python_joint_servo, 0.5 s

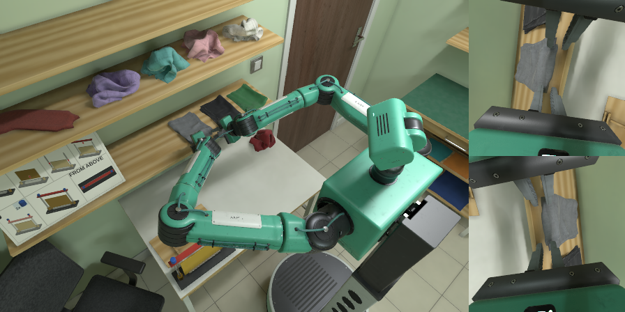R joints 94 4 -98 84 46 -62 -3, 710 159 417, 73 26 -63, 65 3 76, 16. L joints 110 53 -118 109 49 -42 -15, 713 257 418, 76 -17 -63, -63 0 -77, 16. Torso joints 769. Base. Camera -85 673 1405, 50 -39 -77, -63 -78 -1
right.servo_j([1.647, 0.063, -1.711, 1.470, 0.799, -1.089, -0.047])
right.gripper.move(0.016)
left.servo_j([1.912, 0.929, -2.059, 1.900, 0.858, -0.729, -0.267])
left.gripper.move(0.016)
torso.move(0.769)
base.move(0.000, 0.000, 0.000)

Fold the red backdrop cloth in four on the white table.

right.servo_j([1.679, 0.116, -1.671, 1.657, 0.841, -1.210, 0.017])
right.gripper.move(0.028)
left.servo_j([1.994, 1.043, -2.066, 2.057, 0.946, -0.813, -0.320])
left.gripper.move(0.027)
